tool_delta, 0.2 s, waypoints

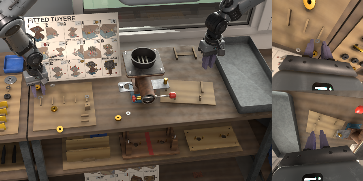R 345 1077 1291, -1 100 -1, -91 -1 -41, 18. L -380 1235 1256, 0 100 0, -91 0 -41, 28. Base. Camera 2075, 3 69 72, 100 -4 0

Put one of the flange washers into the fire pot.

R500500500 L501499513500499500500 B500500500
